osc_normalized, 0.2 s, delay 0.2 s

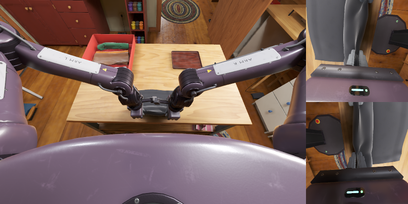R 322 -80 38, 8 15 -99, 100 0 8, 8. L 331 61 36, 9 -14 -99, -100 -1 -9, 12. Base. Head 0 63. Camera 97 0 603, 46 0 -89, 0 -100 0

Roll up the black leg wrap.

[0.026, -0.001, 0.048, 0.002, 0.142, 0.000, 0.87, 0.027, -0.001, 0.044, -0.002, 0.152, -0.001, 0.82, 0.000, 0.000, 0.000, 0.000, 0.000]
